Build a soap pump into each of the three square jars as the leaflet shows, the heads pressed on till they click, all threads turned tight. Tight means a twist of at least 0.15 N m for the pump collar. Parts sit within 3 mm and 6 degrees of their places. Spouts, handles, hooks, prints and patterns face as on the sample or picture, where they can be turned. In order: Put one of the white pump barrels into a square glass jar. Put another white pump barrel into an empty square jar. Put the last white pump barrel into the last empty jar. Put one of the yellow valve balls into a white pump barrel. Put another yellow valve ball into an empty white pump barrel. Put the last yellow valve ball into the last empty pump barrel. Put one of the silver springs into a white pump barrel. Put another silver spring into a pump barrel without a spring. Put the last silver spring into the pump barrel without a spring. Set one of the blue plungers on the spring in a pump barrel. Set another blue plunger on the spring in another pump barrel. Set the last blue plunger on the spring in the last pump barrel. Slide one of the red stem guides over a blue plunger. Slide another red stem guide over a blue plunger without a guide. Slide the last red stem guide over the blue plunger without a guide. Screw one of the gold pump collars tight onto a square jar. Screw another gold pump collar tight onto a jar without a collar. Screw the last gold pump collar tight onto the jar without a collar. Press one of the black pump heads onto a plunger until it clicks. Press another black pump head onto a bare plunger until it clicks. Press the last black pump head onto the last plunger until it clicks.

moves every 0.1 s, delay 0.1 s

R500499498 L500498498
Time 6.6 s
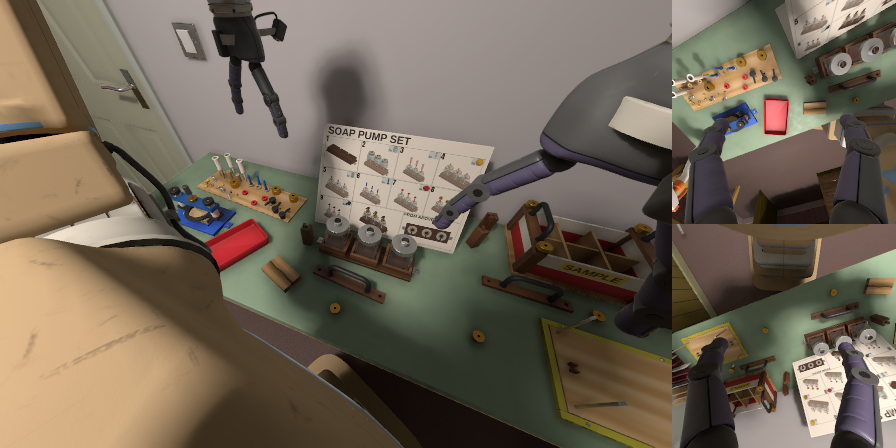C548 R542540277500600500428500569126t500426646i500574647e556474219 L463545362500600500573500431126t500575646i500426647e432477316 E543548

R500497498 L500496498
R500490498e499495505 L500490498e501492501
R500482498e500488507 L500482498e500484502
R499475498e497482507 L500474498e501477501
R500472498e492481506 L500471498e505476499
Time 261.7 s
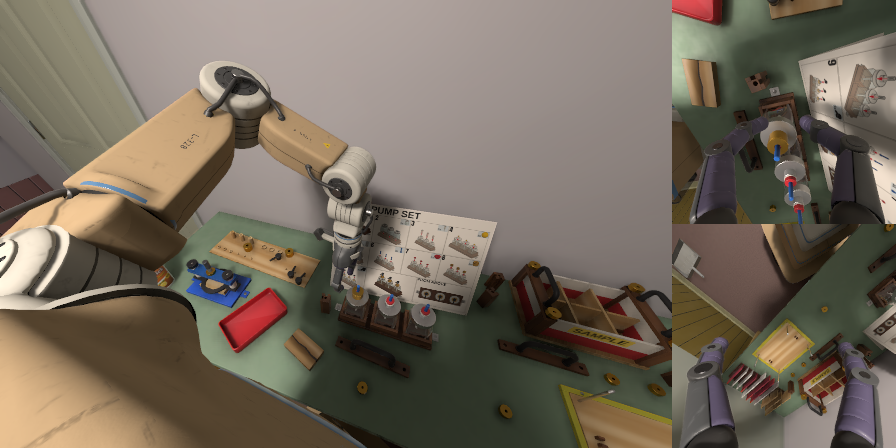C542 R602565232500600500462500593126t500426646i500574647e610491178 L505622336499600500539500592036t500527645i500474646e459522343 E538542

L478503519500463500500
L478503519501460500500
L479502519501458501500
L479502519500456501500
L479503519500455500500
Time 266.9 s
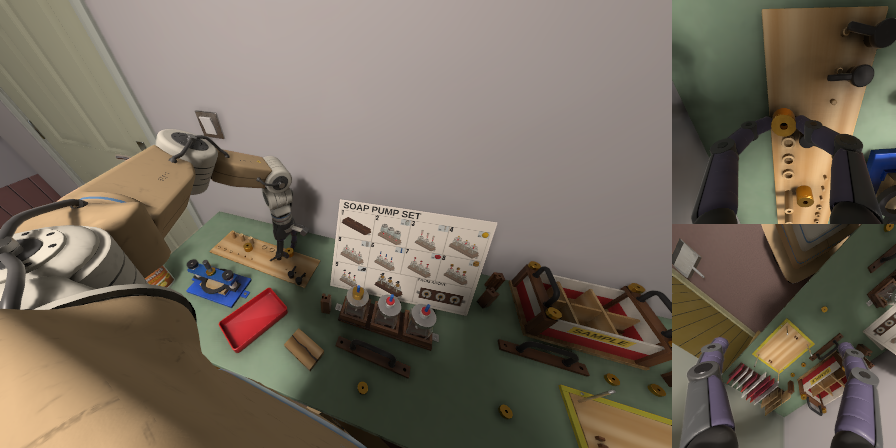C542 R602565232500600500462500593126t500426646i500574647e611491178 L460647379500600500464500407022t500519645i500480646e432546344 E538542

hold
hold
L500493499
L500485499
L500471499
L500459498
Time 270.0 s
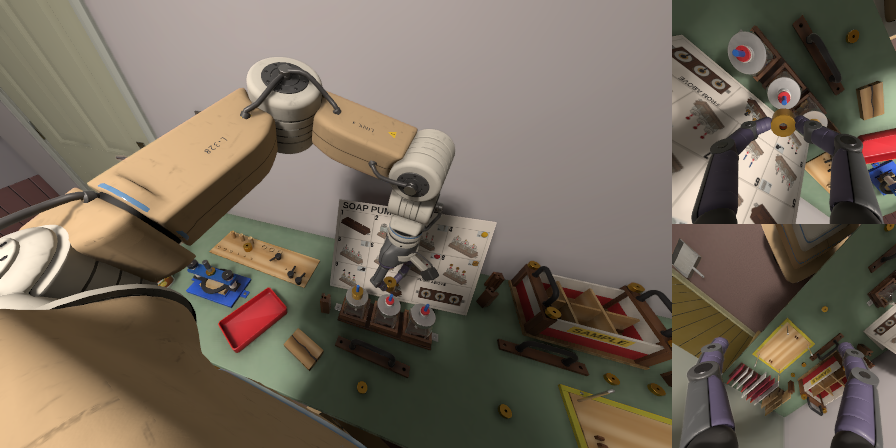C542 R602565232500600500462500593126t500426646i500574647e610491178 L532611324500600500415500447022t500519645i500480646e483520332 E538542

hold
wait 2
L498499501
L497499501
L497499501
hold
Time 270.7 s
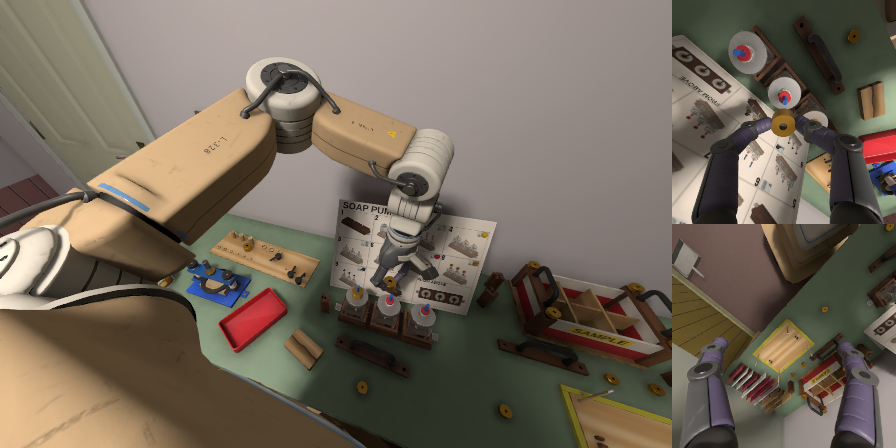C542 R602565232500600500462500593126t500426646i500574647e610491178 L532611324500600500415500447022t500519645i500480646e483520333 E538542

hold
L500500496
L501501493
L503502490
L503504490501501500500
L501507493
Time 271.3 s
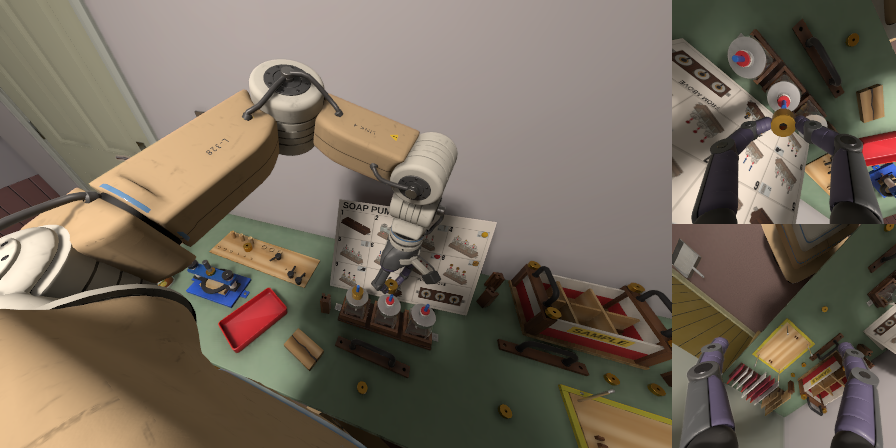C542 R602565232500600500462500593126t500426646i500574647e610491178 L533611322500600500415500447022t500519645i500480646e484521332 E538542

L499509497500500500500
L499510500
L499511500
L498510500
L498509500
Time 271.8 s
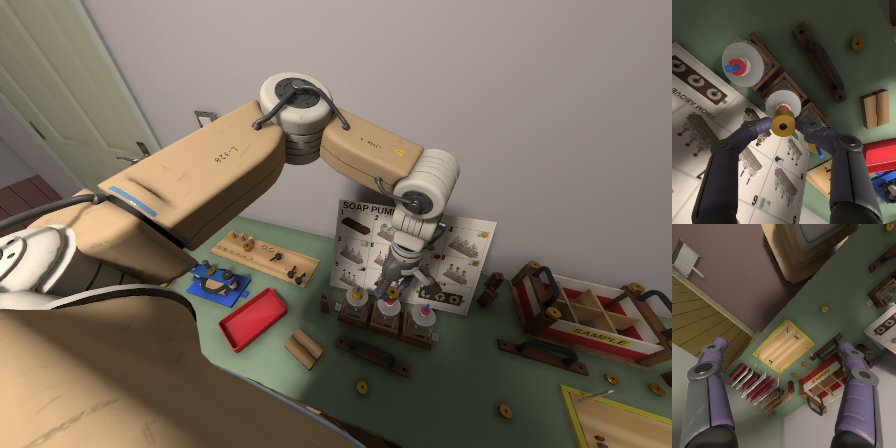C542 R602565232500600500462500593126t500426646i500574647e610491178 L534617320500600500415500448022t500519645i500480646e486524331 E538542

L499509500
L499508499
L499507499
L499506499
L499504500
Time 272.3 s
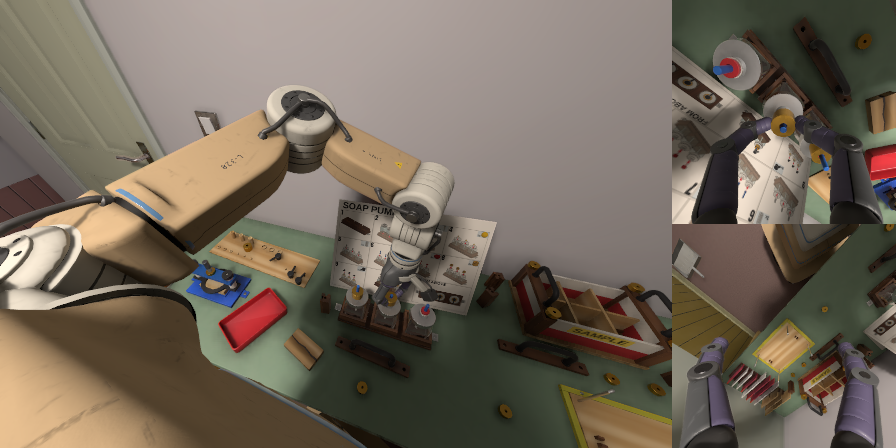C542 R602565232500600500462500593126t500426646i500574647e610491178 L534622320500600500415500448022t500519645i500480646e487528332 E538542

hold
L498499500
hold
L498499500500502500500
L498499500500514500500
L498499500500528500500e502492497
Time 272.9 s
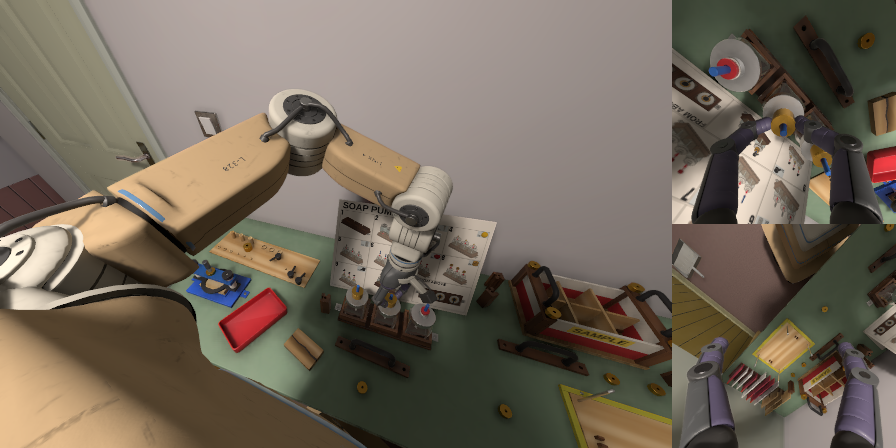C542 R602565232500600500462500593126t500426646i500574647e610491178 L534623320500600500414500449022t500519645i500480645e487529332 E538542

L499499500500542500500
L499499500500552500500
L499499500500556500500
L498499500500556500500e505488493
L498500499500556500500
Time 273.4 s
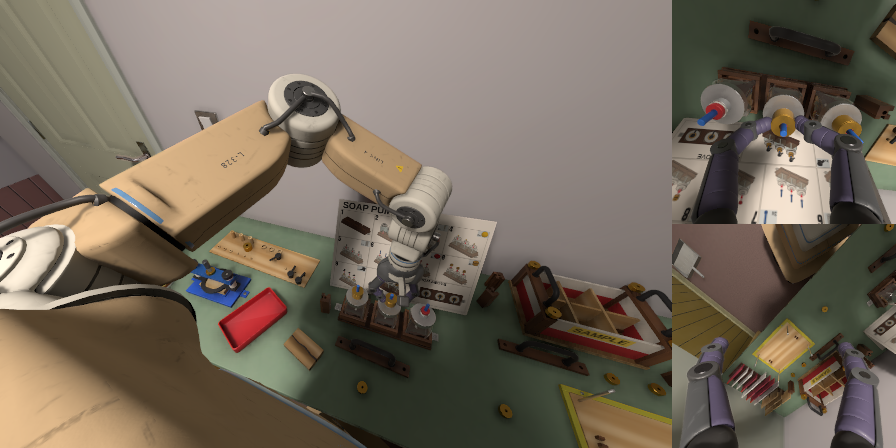C542 R602565232500600500462500593126t500426646i500574647e610490178 L534623320500600500402500521022t500519645i500480645e488524330 E538542

L499499500500556500500
L499499499500557501500e504497496
L499499500500557500500e502501499
L499500499500558500500
L499500500500557500500e502502499
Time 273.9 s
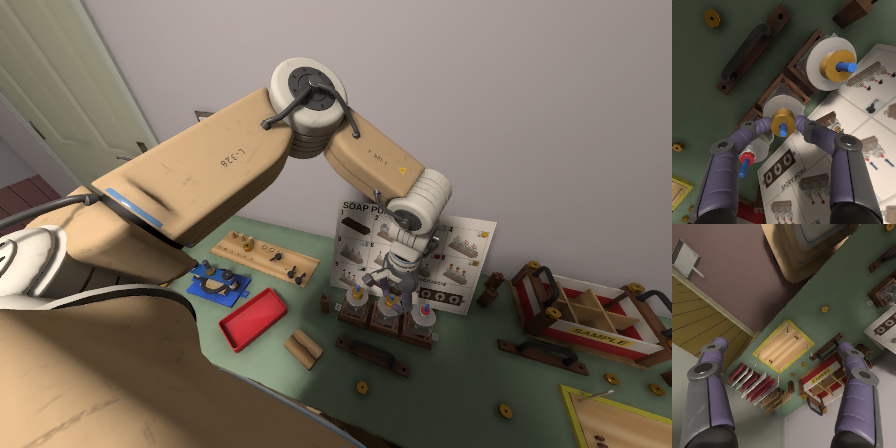C542 R602565232500600500462500593126t500426646i500574647e610491178 L534623320500600500476500597022t500519645i500480645e490520328 E538542

L499499499500558500500
L498500499500558500500e501503500
L498500499500558500500
L499500499500556500500e501503500
L499500499500557500500e500503501
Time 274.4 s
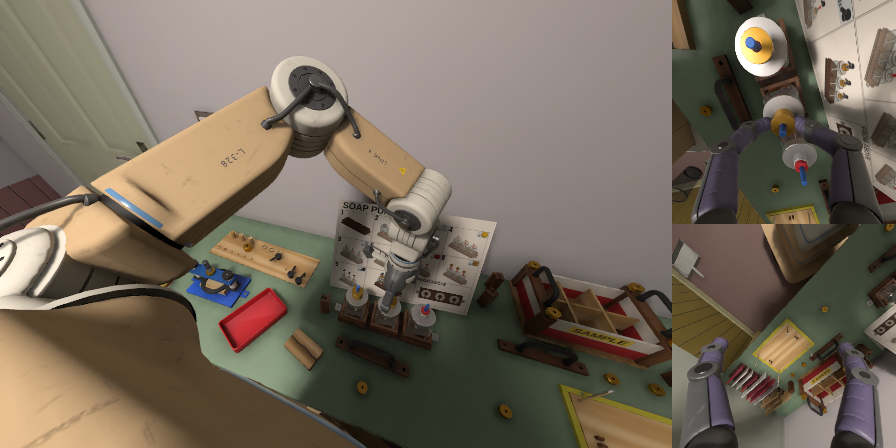C542 R602565232500600500462500593126t500426646i500574647e610491178 L534623320500600500564500577022t500519645i500480645e490520327 E538542

L498500499500558500500e501503500
L498500499500557500500e501502500
L498500499500557500500e501502500
L498500500500556500500e501502500
L498500500500557500500e501503500
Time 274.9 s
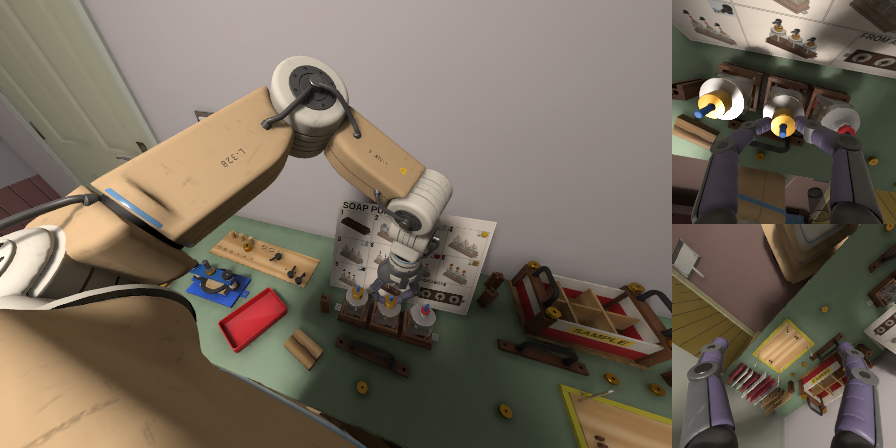C542 R602565232500600500462500593126t500426646i500574647e610491178 L534623320500600500599500486022t500519645i500480645e490520327 E538542

L498500500500557500500e501502500
L498500499500558500500e500503501
L498500499500558500500
L498500500500556500500e501502500
L498500500500549500500
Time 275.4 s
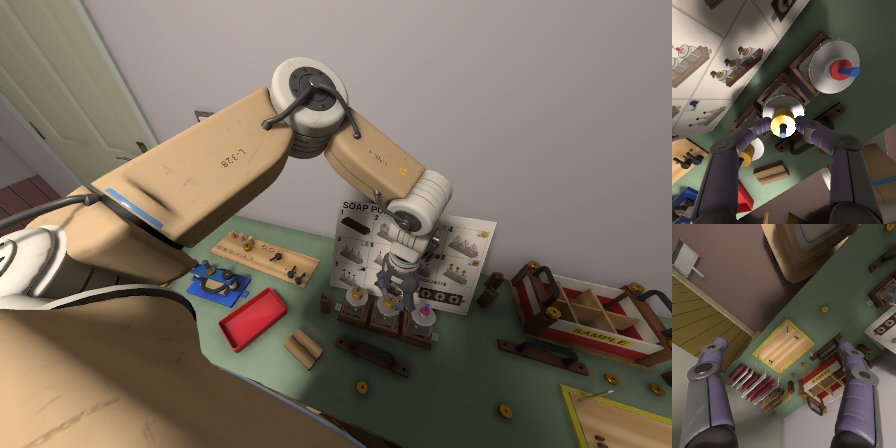C542 R602565232500600500462500593126t500426646i500574647e610491178 L534623320500600500540501409022t500519645i500480645e490520327 E538542

L498500500500538500500t500477490i500535482
L498499500500522500500t500492497i500513496
Lt500501500i500499500
L498500500500501500500t500503500i500497500
hold
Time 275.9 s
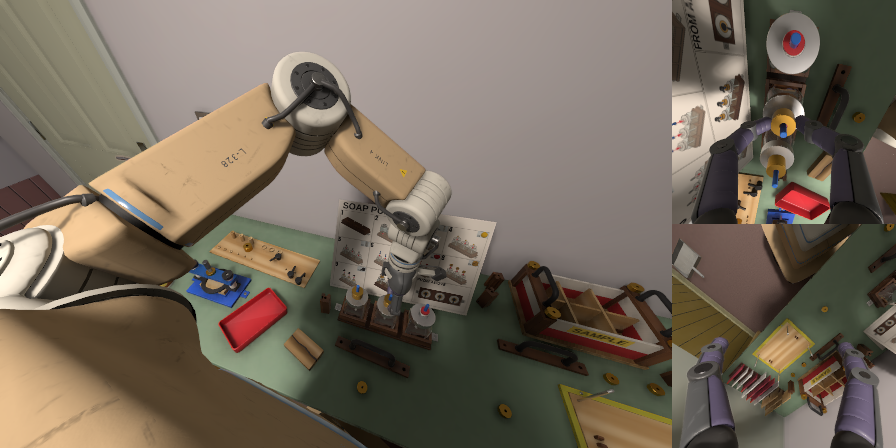C542 R602565232500600500462500593126t500426646i500574647e610491178 L534624320500600500486500401024t500520645i500479646e490519327 E538542

hold
L499499500500498500500
L499498500500486500500
L499498500500472500500
L499499500500458500500
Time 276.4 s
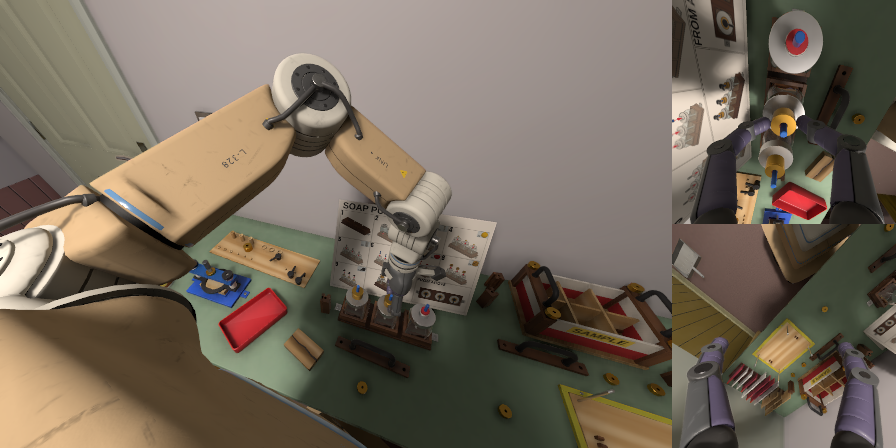C542 R602565232500600500462500593126t500426646i500574647e610491178 L534624320500600500499500400029t500523645i500477646e490520327 E538542

L499499499500448499500
L499499499500442499500
L498499499500442500500
L498499500500443500500
L499499500501442500500t500501500
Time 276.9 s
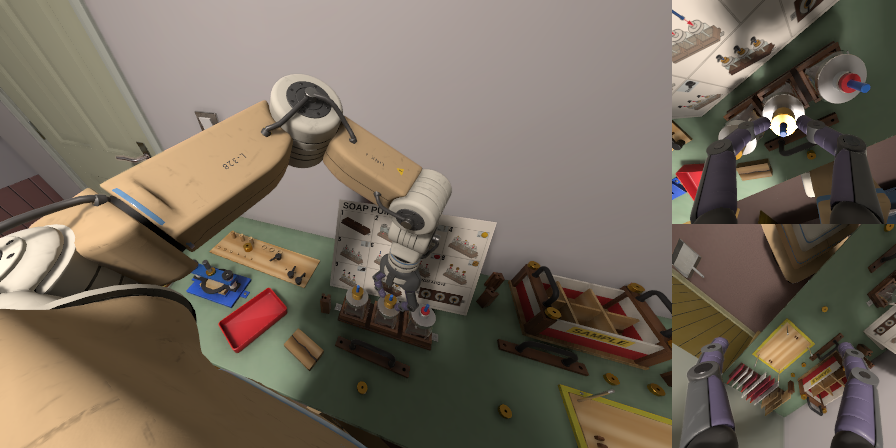C542 R602565232500600500462500593126t500426646i500574647e610491178 L534624320500600500574500433029t500522645i500477646e488525330 E538542

L499499500501443500500i500499500
L499499500500442500500
L498499500500442499500t500502501i500499501e498507502
L498499499500442500500i500499501e500502501
L499498500500442500500t500502501
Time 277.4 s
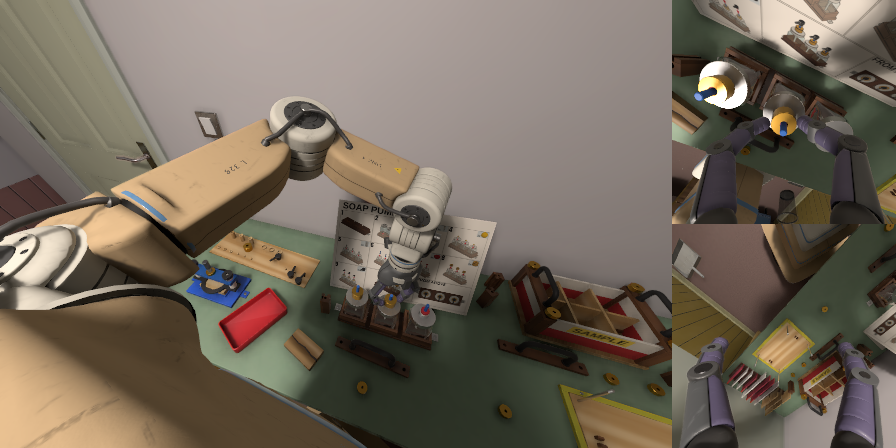C542 R602565232500600500462500593126t500426646i500574647e610491178 L534624320500600500596500530031t500524645i500476646e487531332 E538542

L499498499500443500500e501500500
L499499499500443500500
L499499500500442500500e501499500
L498500500500441500500e500500501
L498499500500443500500e501497499
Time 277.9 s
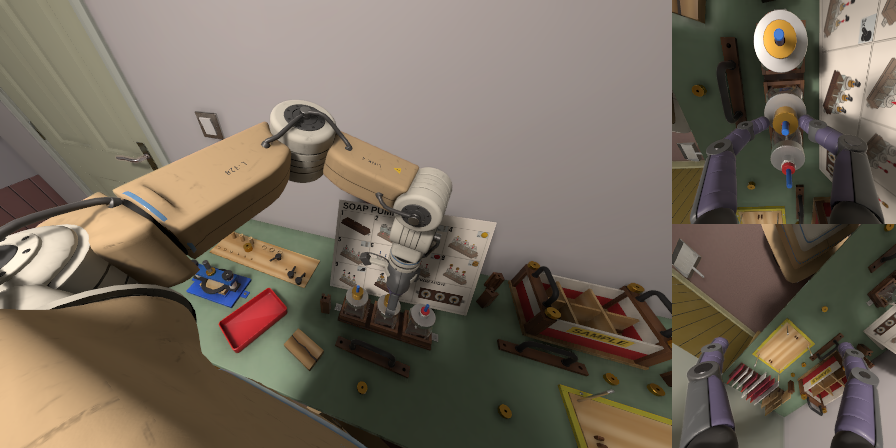C542 R602565232500600500462500593126t500426646i500574647e610491178 L534624320500600500522500597034t500525646i500475647e487531332 E538542

L499498499500443499500
L499498500501443499500e500501500
L498499500500443500500e501500499
L498499499500443500500e502500498
L499499499500442500500e501501501
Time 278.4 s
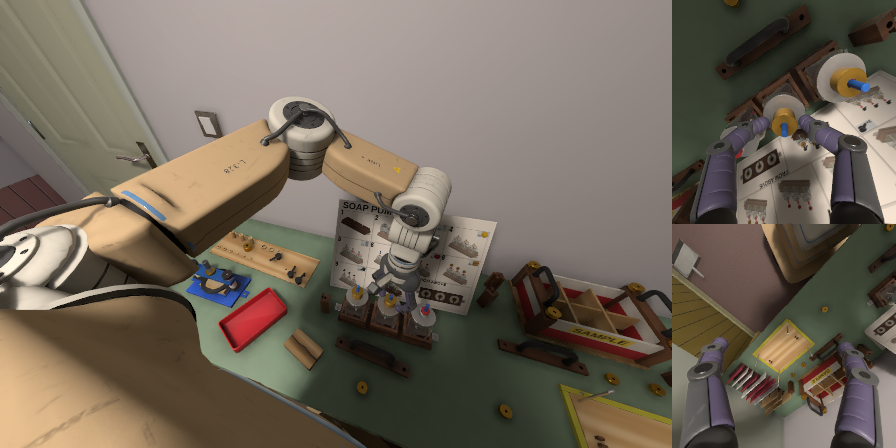C542 R602565232500600500462500593126t500426646i500574647e610491178 L534624320500600500428500570034t500525646i500475647e487531332 E538542

L499499500500442499500e500500500
L499499500500442499500e500501500
L498499500500443500500e501500500
L499498500500452500500
L499499499500462500500
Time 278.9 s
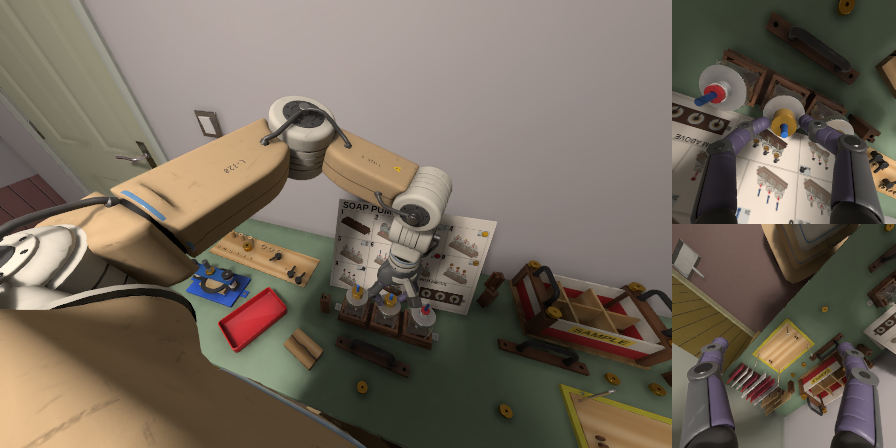C542 R602565232500600500462500593126t500426646i500574647e610490178 L534623320500600501403500474034t500525646i500475647e487531332 E538542

L498499499500478499500
L498499500
hold
hold
hold
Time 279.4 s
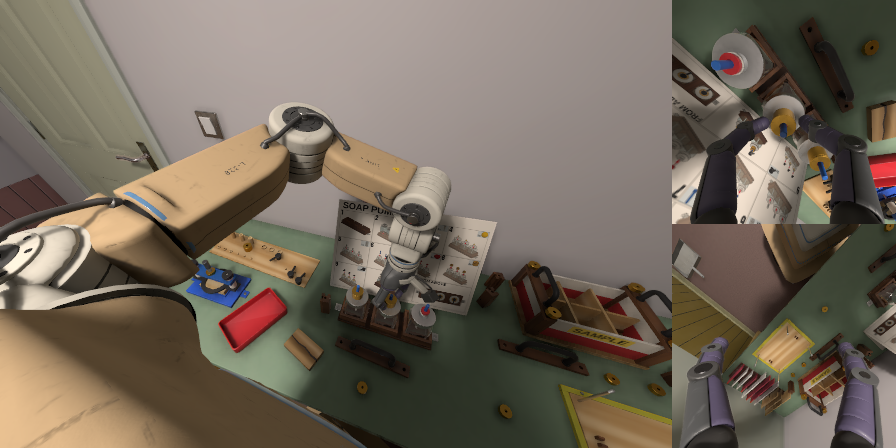C542 R602565232500600500462500593126t500426646i500574647e610491178 L534624320500600501419500442034t500525646i500475647e486533333 E538542

L499499500500500500500
L499498500
hold
L499497500
Lt500495500i500505500
hold
L498499500t500495500i500505500
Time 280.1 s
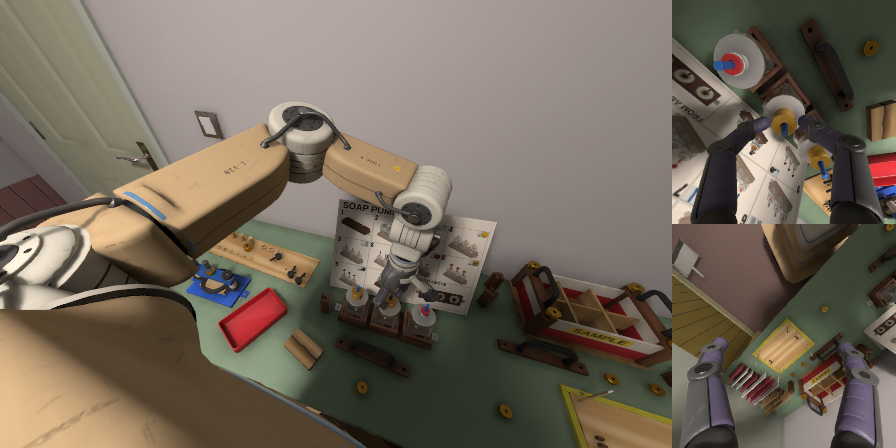C542 R602565232500600500462500593126t500426646i500574647e610491178 L534623320500600500419500442028t500522646i500478647e487532333 E538542

Lt500500499i500502500
Lt500488495i500518493
Lt500476489i500534483
L499499500500502500500t500467483i500545472
L499499500500514500500t500469484i500543473
L498499500500528500500e503492496
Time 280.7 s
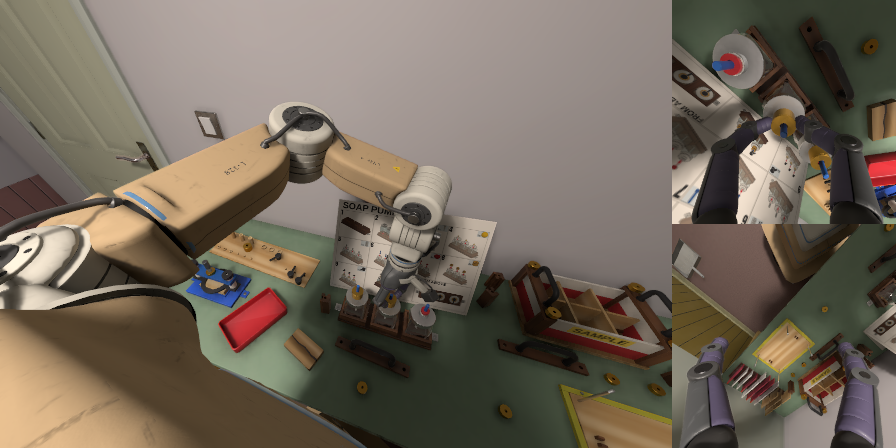C542 R602565232500600500462500593126t500426646i500574647e610491178 L534623320500600500417500444022t500519645i500480646e486532333 E538542

L498499499500542500500i500544473
L498499499500552500500
L499499500500557500500
L499499500500557501500e505487494
L499499500501557501500
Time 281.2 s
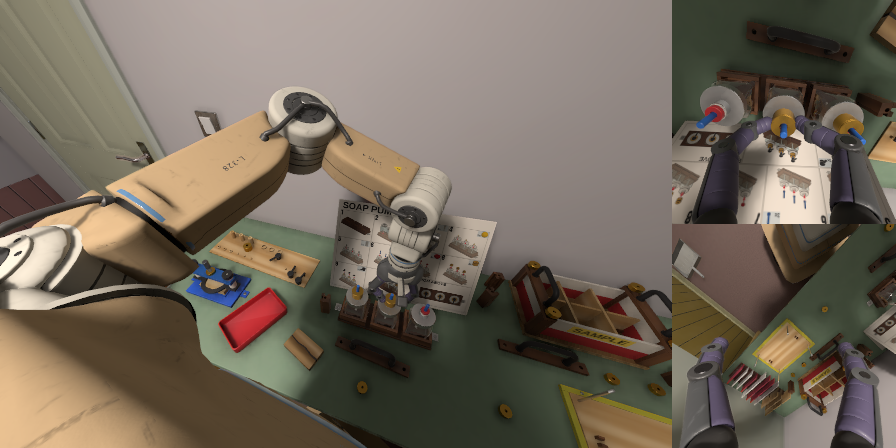C542 R602565232500600500462500593126t500426646i500574647e610490178 L534623320500600500403500524022t500519645i500480646e487528332 E538542

L498499500501558500500
L498499499500558500500
L498499500500558501500
L499499500500557501500
L499499500500558500500
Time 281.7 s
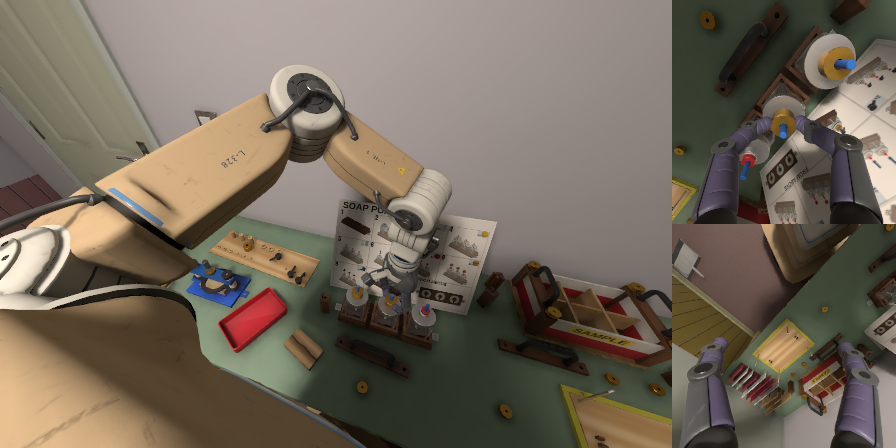C542 R602565232500600500462500593126t500426646i500574647e610490178 L534623320500600501480499598022t500519645i500480646e490521328 E538542

L499499500500558500500e501498499
L499499500501557500500
L499499500501558500500e501502500
L499499499500558500500
L498499499500558500500e499501501
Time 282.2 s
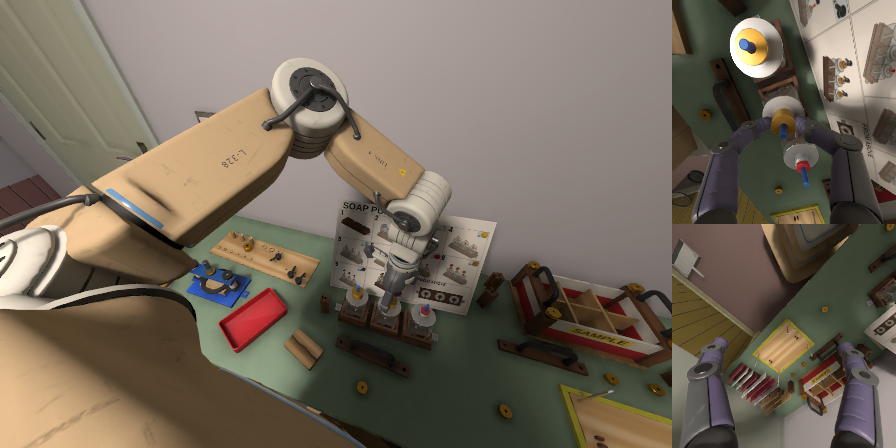C542 R602565232500600500462500593126t500426646i500574647e610491178 L534624320500600501567499574022t500519645i500480646e490520328 E538542

L498499499500558500500e500500500
L499499500500557500500e500503501
L499499500501557500500e500503501
L499499500501558500500
L498499499500559500500e500500500
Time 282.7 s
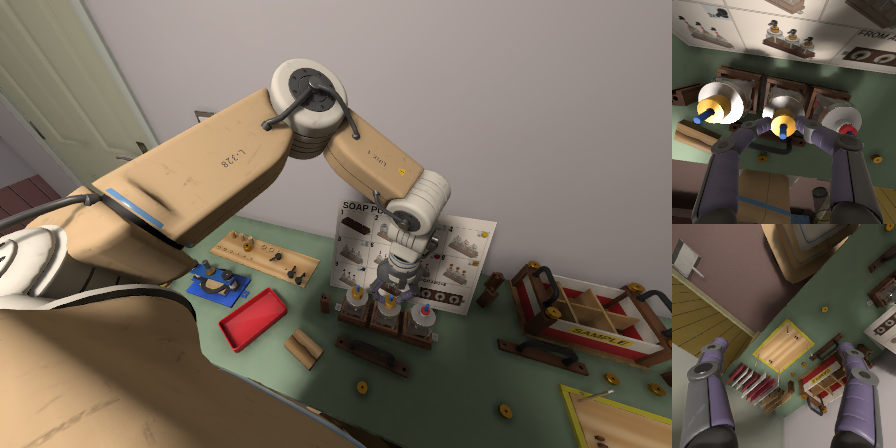C542 R602565232500600500462500593126t500426646i500574647e610491178 L534624320500600501598500481022t500519645i500480646e490520328 E538542

L498499499500559500500e500503501
L498499500500558500500e500503501
L499499500500556500500e501502500
L499499500500557500500
L498499500500548500500e502499498
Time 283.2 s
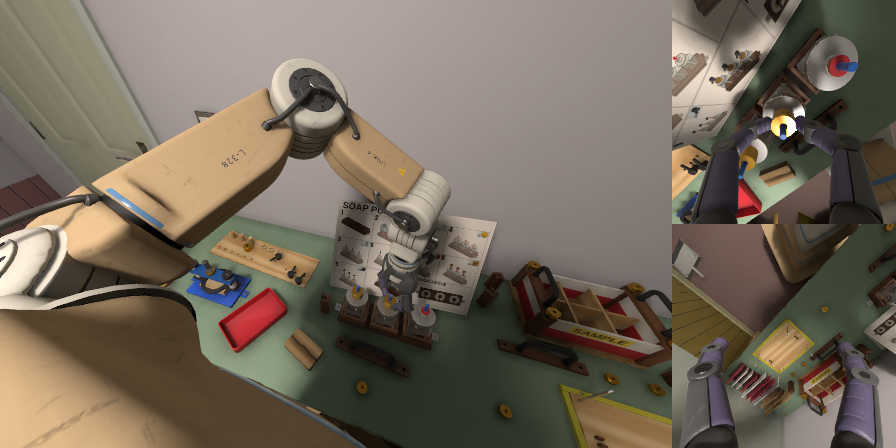C542 R602565232500600500462500593126t500426646i500574647e610491178 L534624320500600500534500406022t500519645i500480646e490521328 E538542

L498499500500538500500t500477490i500535482
L498499499500521500500t500492498i500513496
L498499499500509500500t500501500i500499500
Lt500503500i500497500
Lt500503500i500497500
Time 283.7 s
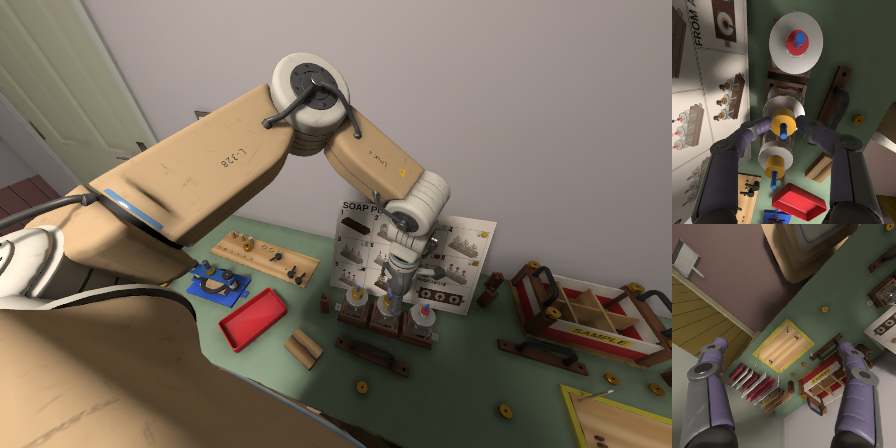C542 R602565232500600500462500593126t500426646i500574647e610491178 L534624320500600500488500401027t500521645i500478646e490519327 E538542

L499499500
hold
Li500499500
L499499500500497500500
L499499500500486500500t500501500i500499500
L498499500500472500500t500502500
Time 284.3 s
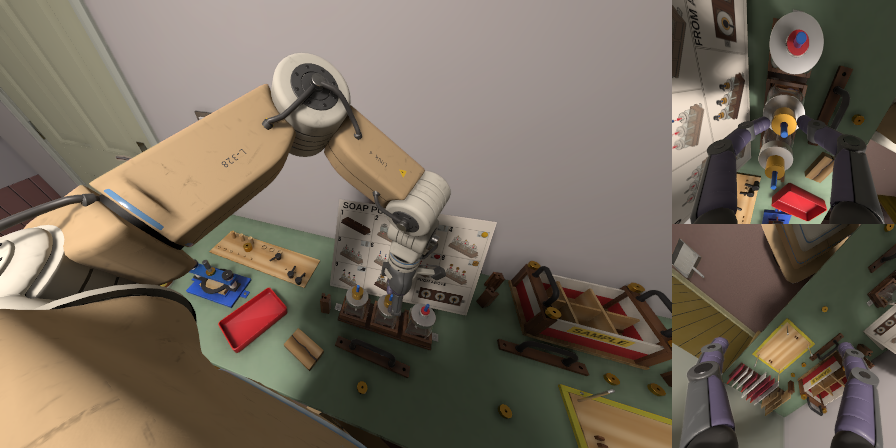C542 R602565232500600500462500593126t500426646i500574647e610491178 L534624320500600500490500401030t500523645i500476646e490519327 E538542

L498499500500458499500i500499500
L499499500500448499500
L499499499500443499500
L499499499500442500500
L499499499500441500500
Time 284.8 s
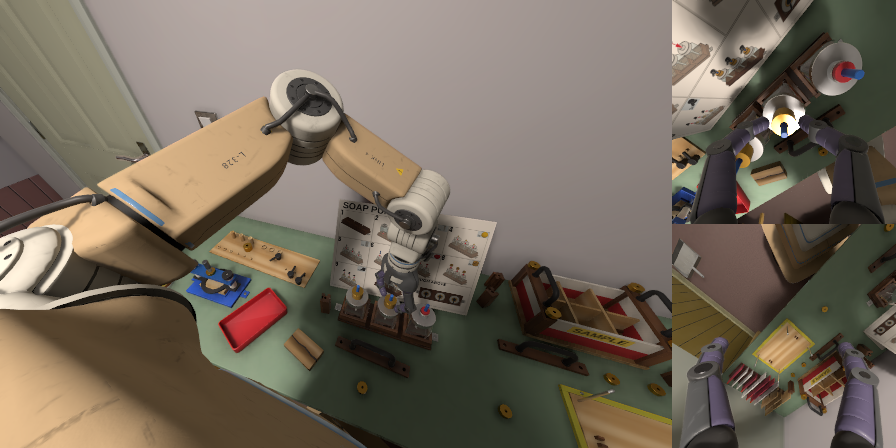C542 R602565232500600500462500593126t500426646i500574647e610491178 L534624320501600500569500428033t500525645i500475646e488525330 E538542

L499498500500442500500
L498499500500442500500e498510504
L498499500500443499500
L499499500500442499500
L499499499500442500500e501506501
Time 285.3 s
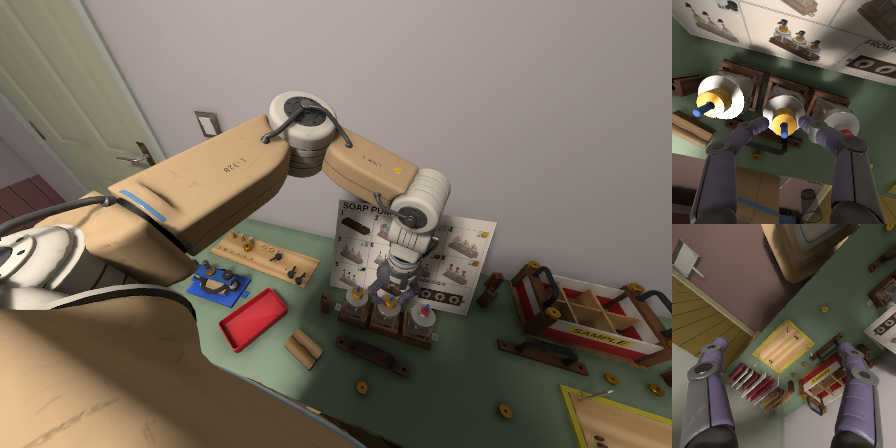C542 R602565232500600500462500593126t500426646i500574647e610491178 L534624320501600500599499512033t500525645i500475646e487530332 E538542

L498499500500441500500e502501498
L499499499500443500500e502499500
L498499499500442499500e501500498
L499498500500441499500e501501499
L498499500500441500500e501501501
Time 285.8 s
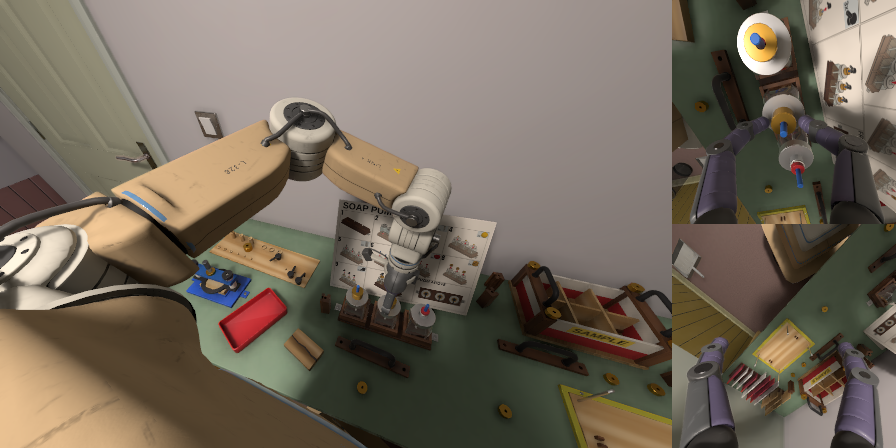C542 R602565232500600500462500593126t500426646i500574647e610491178 L534624320500600501541499591033t500525645i500475646e487531332 E538542

L499498500499441500500e502501498
L499500499499442499500e501500499
L499499499500443499500e501499499
L498499500500442500500
L498499500500441500500e501499500
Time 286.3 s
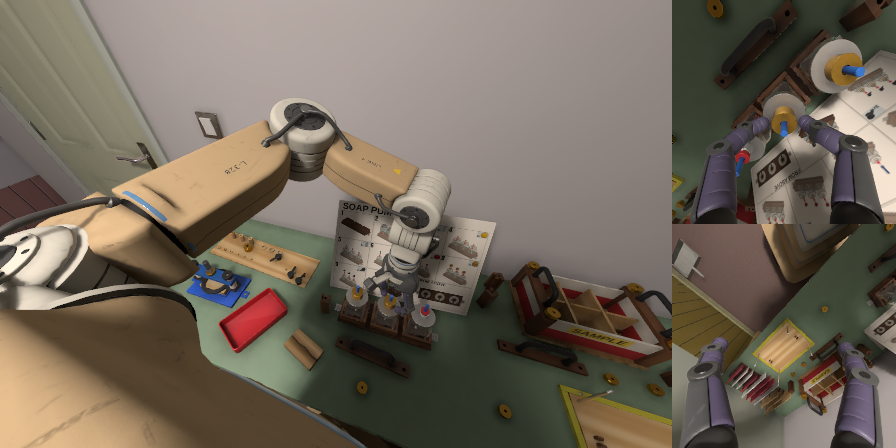C542 R602565232500600500463500593126t500426646i500574647e610491178 L534624320500600501442499581033t500525645i500475646e487531332 E538542

L499498500500441499500
L499498499500442499500e501498499
L498499500499442499500
L499499500500445499500e500502501
L498499500500451500500e501501500
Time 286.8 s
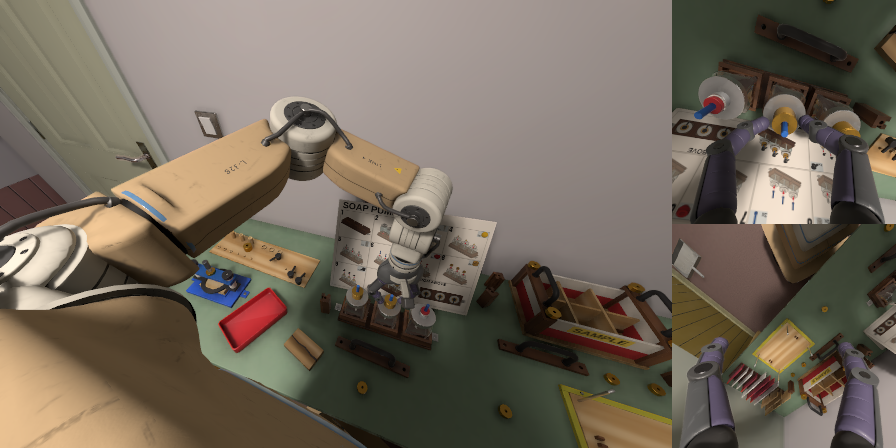C542 R602565232500600500462500593126t500426646i500574647e610491178 L534624320500600501400500491033t500525645i500475646e487531332 E538542

L498498500500462500500
L499499499500478500500
hold
hold
hold
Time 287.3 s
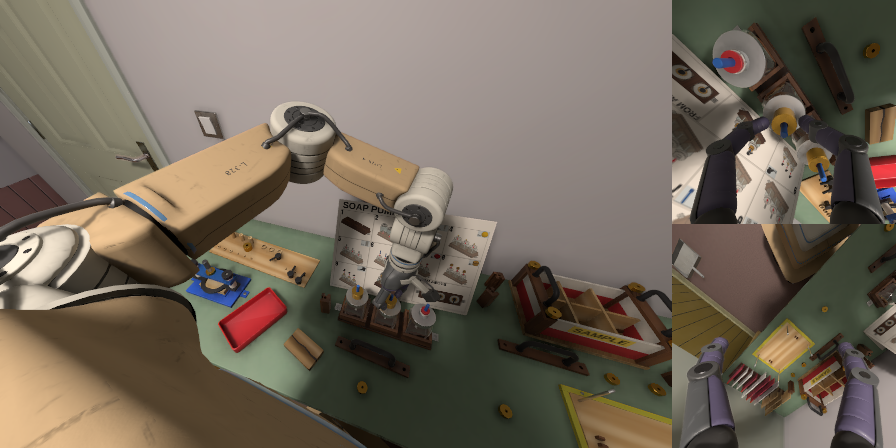C542 R602565232500600500462500593126t500426646i500574647e610490178 L534624320499600501421500439033t500525645i500475646e487532332 E538542

Lt500496500i500505500
hold
hold
Lt500496500i500501500
Lt500490497i500517494
Lt500478491i500533484
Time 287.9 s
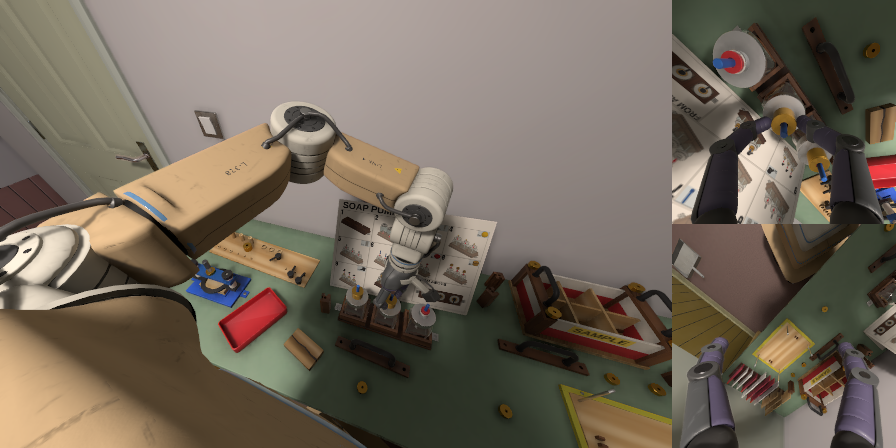C542 R602565232500600500462500593126t500426646i500574647e610490178 L534624320499600501421500439027t500522646i500478647e487532332 E538542

Lt500470484i500545472
Li500543473
L498498500500507499500t500469484i500543473
L498498500500520500500e501493499
L498498500500535500500i500544473
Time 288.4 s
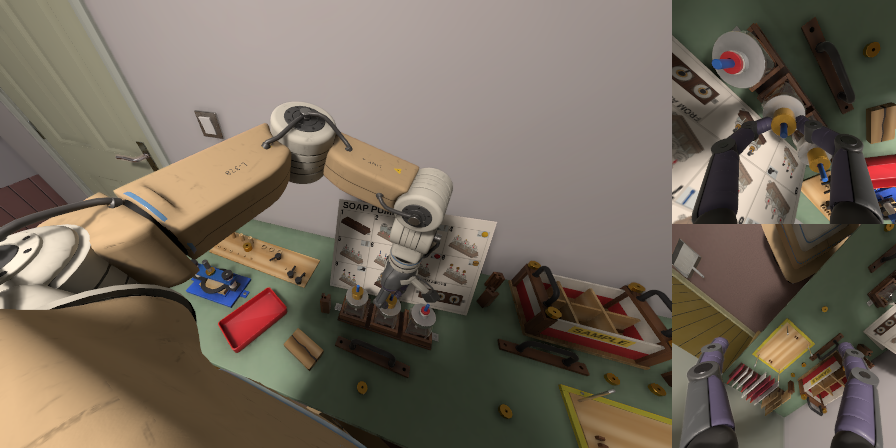C542 R602565232500600500462500593126t500426646i500574647e610491178 L534624320500600501416500445022t500519645i500481646e487531332 E538542

L499498499499548500500
L499498499499555500500e504489495
L498499500500558501500
L498498500500557501500
L498498500500559500500
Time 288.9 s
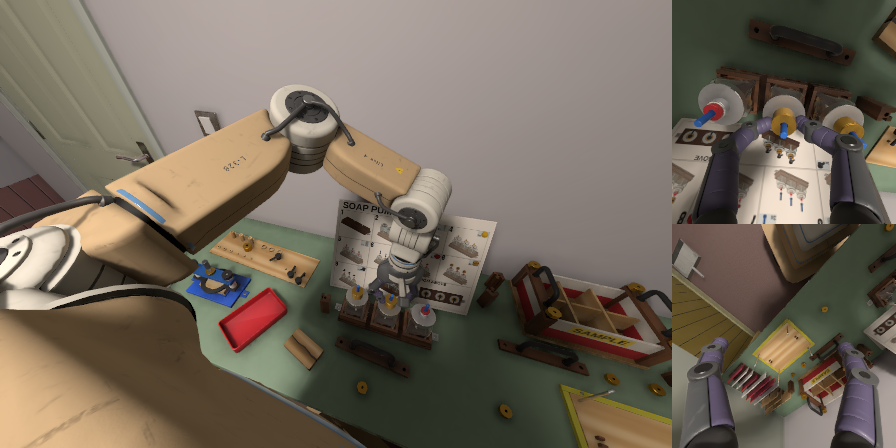C542 R602565232500600500462500593126t500426646i500574647e610490178 L534624320500600500402500521022t500519645i500481646e488527331 E538542

L499498500500559500500e505487493
L499499500500558501500
L498499500500558501500
L498498499500558500500e502496497
L498498500500557500500e500500500
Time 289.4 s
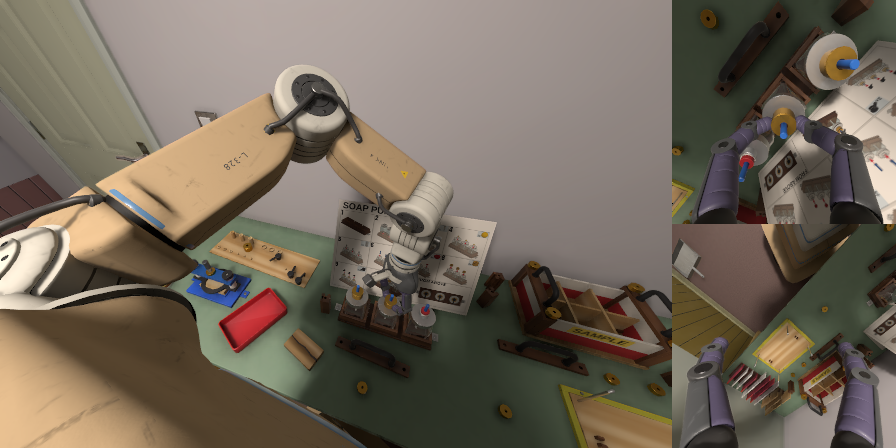C542 R602565232500600500462500593126t500426646i500574647e610491178 L534624320499600500469499595022t500519645i500481646e490521328 E538542

L499499500500558500500
L499499500500558501500e502501499
L499498500500558501500e501502500
L499498500500559500500
L499499499500558500500e500501500
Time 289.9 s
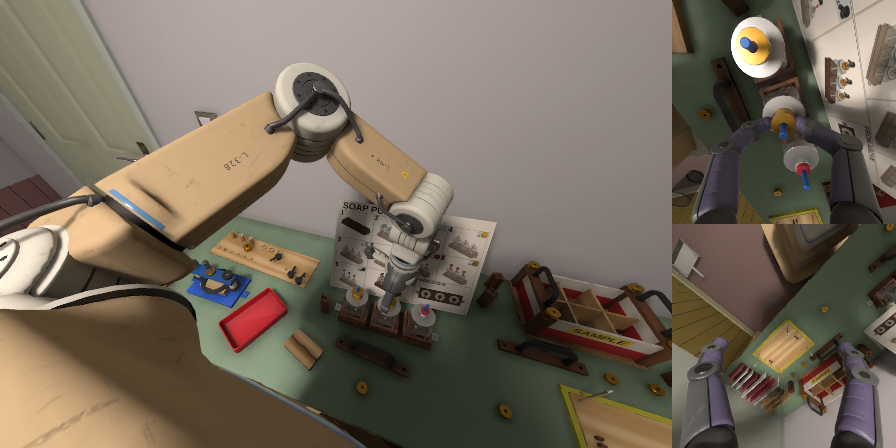C542 R602565232500600500462500593126t500426646i500574647e610491178 L534625320499600501566500575022t500519645i500481646e491521327 E538542

L498498499500558500500
L498499500500558500500e500503501
L498499500500559500500e500502501
L499499500500558501500e501502500
L499499500500558501500e501503500
